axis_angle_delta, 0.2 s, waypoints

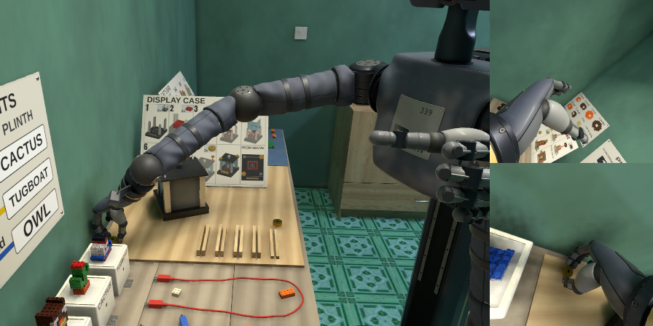R 748 -291 30, 0 0 -100, 75 -67 0, 24, tips 15 27 124, 24 67 125, 6 66 125, -10 40 66, -21 39 60. L 516 364 481, 95 -28 14, -25 -95 -21, 96, tips 15 12 123, 21 -106 124, 4 -106 125, -13 -107 122, -28 -104 102. Base. Camera 792 610 608, -37 -84 -40, -92 40 3

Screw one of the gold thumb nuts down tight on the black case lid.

right position: -0.1 0.0 -0.5; gripper: 2.7; thumb: 0.0 -0.1 0.0; index: 0.0 0.0 0.0; middle: 0.0 0.1 0.0; ring: 0.0 0.1 0.0; little: 0.0 0.0 -0.1
left position: 0.0 0.0 0.0
base: 0.0 0.0 0.0
